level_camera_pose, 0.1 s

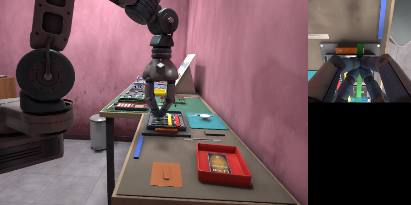R 22 165 638, 0 100 -1, -67 0 74, 1, tips 0 -10 159, 12 0 159, 0 11 159, -11 0 159. Base. Camera 240, 1 21 98, 100 -3 0
R505541409500600499433500574001t500500500i500500500m500500500r500500500 B500500500

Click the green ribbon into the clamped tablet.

R508542422500600500432500574000t500510495i489500494m500488494r512500494
